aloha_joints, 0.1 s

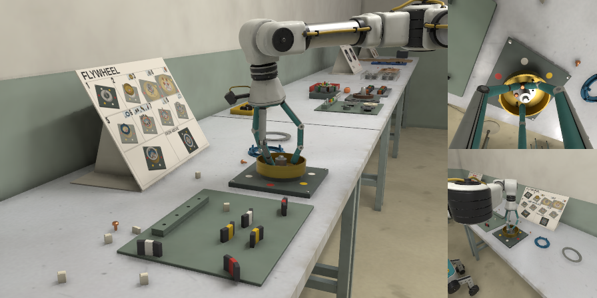R joints 103 68 -99 114 90 -95 136, 525 -397 40, -9 -12 -99, 1 -99 12, 34, tips 0 -12 200, 10 6 200, -40 23 200. Torso joints 257. Base. Camera 207 598 356, 39 -88 -26, -91 -41 0
[1.800, 1.181, -1.721, 1.991, 1.567, -1.656, 2.374, 0.19, 0.000, -0.012, 0.200, 0.010, 0.006, 0.200, -0.040, 0.023, 0.200, 0.257, 0.000, 0.000, 0.000]

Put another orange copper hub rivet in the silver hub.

[1.800, 1.181, -1.722, 1.991, 1.566, -1.656, 2.374, 0.17, 0.000, -0.010, 0.199, 0.008, 0.003, 0.199, -0.040, 0.023, 0.200, 0.257, 0.000, 0.000, 0.000]
